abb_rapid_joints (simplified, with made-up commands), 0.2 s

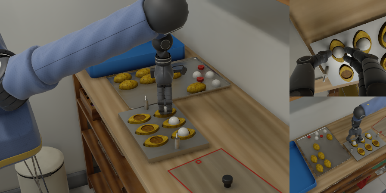R joints 126 41 -126 123 -66 16 -71, 641 -223 54, 1 0 -100, -52 -85 0, 34, tips 0 -29 177, 15 27 178, -15 29 179. Torso joints 536. Base. Camera -161 -1623 958, 40 79 -47, 87 -48 -6
MoveAbsJ [126.1,40.5,-126.2,123.5,-66.2,15.7,-71.0], v10, fine, tool0;
g_MoveTo 34.3;
Set_thumb [0.0,-28.7,177.1];
Set_index [15.2,27.1,177.6];
Set_middle [-15.2,29.1,178.7];
Set_torso [535.5];
Set_base [0.0,0.0,0.0];

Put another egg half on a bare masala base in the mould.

g_MoveTo 36.5;
Set_thumb [0.0,-30.6,177.0];
Set_index [15.2,28.3,177.7];
Set_middle [-15.2,28.9,178.6];
